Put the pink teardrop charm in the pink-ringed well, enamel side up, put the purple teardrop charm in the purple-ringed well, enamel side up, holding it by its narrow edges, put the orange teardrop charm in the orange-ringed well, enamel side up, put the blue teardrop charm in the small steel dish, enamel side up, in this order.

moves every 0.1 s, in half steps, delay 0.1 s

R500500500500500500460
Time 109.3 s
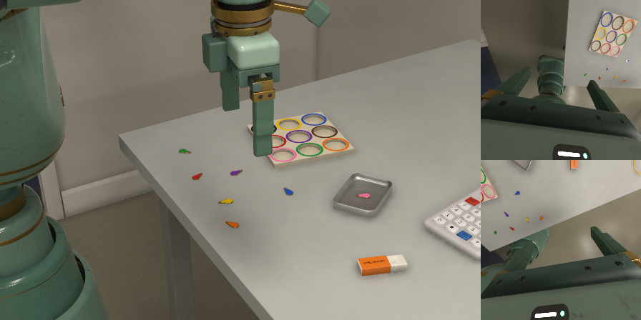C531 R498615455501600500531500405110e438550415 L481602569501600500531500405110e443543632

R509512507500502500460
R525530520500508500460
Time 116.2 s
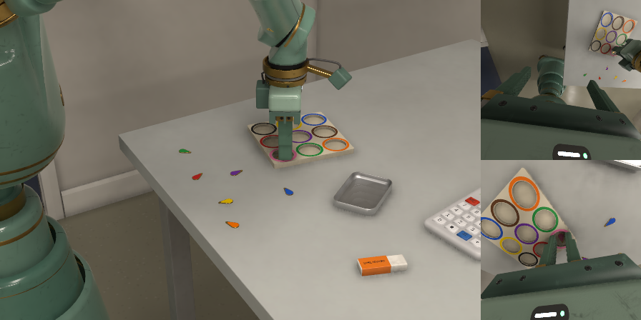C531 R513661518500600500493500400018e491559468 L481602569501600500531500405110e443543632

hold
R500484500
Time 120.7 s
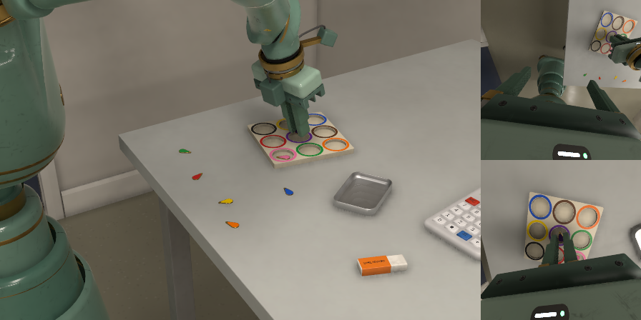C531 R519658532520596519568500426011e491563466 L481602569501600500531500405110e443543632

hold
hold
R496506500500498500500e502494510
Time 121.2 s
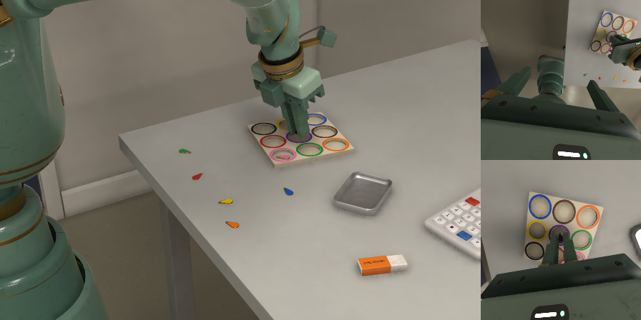C531 R519659532520596519568500427011e491562467 L481602569501600500531500405110e443543632

R496504501499500498507
R497500499
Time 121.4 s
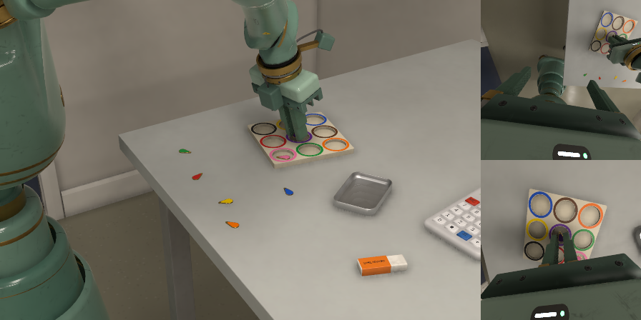C531 R518660532520596519568500427011e492563467 L481602569501600500531500405110e443543632

hold
hold
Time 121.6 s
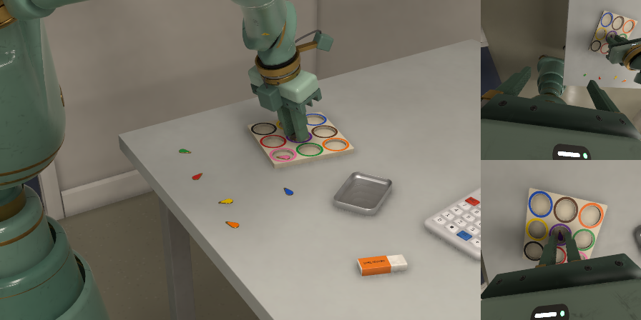C531 R518660532521596519568499427018e492563467 L481602569501600500531500405110e443543632

hold
hold
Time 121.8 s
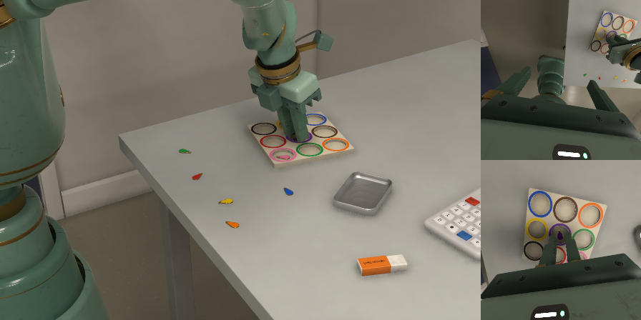C531 R518660532521596519568499427018e492563467 L481602569501600500531500405110e443543632

R498486501
R496472495501502502504
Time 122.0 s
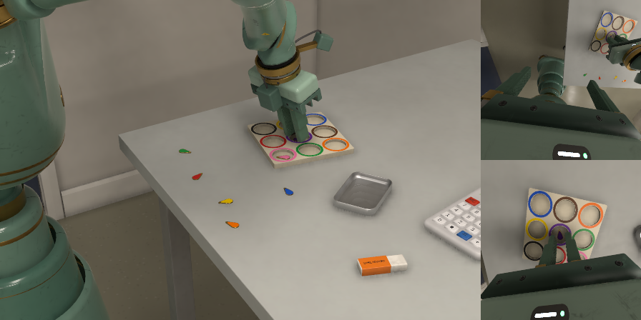C531 R518659532521596519568499427018e491562467 L481602569501600500531500405110e443543632

R486470471502516506500
R475476443502530510500
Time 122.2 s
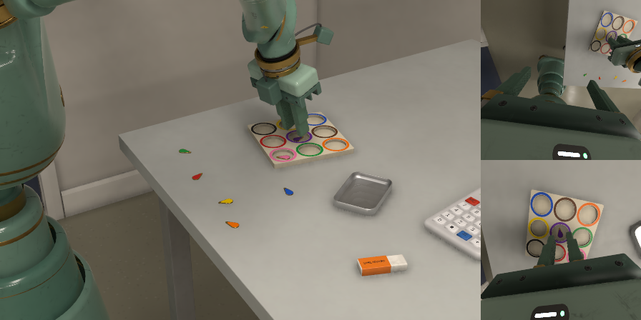C531 R517656529520596518564501423022e490559464 L481602569501600500531500405110e443543632

R468482425501542513500
R461488414500550517500
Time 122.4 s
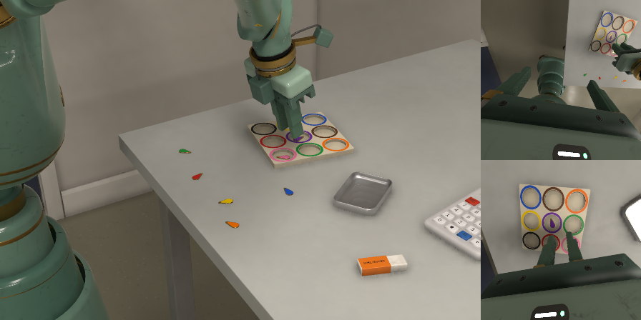C531 R514654521518597516552504415022e487557457 L481602569501600500531500405110e443543632

R460494411500558517500e464492431
R458498411499562518500e461500429
